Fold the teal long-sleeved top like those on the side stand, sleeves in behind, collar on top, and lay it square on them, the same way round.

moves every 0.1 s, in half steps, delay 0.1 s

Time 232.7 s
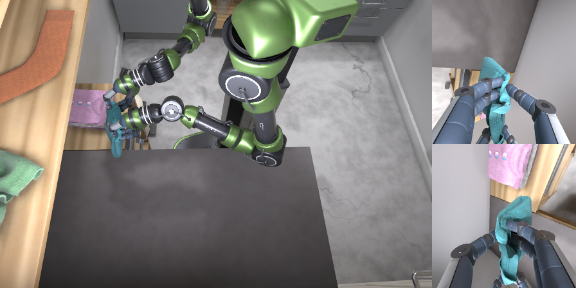C565 R419735397442577473574563523005t500489644i512511646m488511646e500720493 L427735369437577491426437479003t500510644i512491646m488490646e556720351

B508498437
B507498442
B507499449
L503498500 B506499455
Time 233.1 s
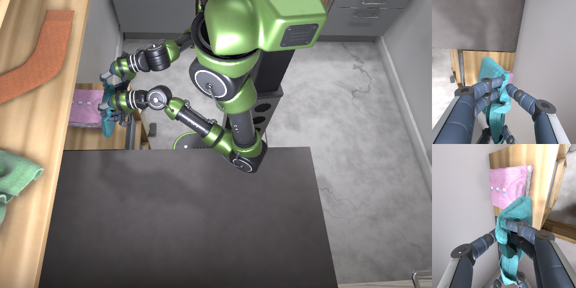C565 R412735419438577486577563507005t500489644i512511646m488511646e512720497 L415735390436577505423437495003t500510644i512491646m488490646e536720345

B505499462
B504499469
B503500477
B502500485
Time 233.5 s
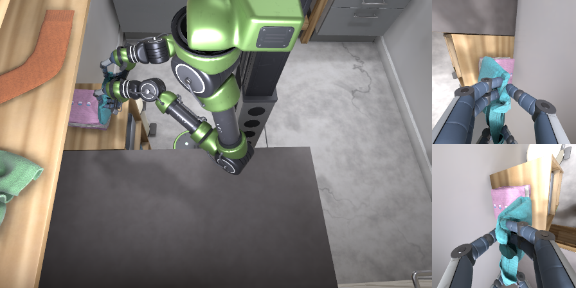C565 R411735431437577492577563499005t500489644i512511646m488511646e518720497 L410734401437577511423437503003t500510644i512491646m488490646e527720344

B501500493
hold
hold
hold
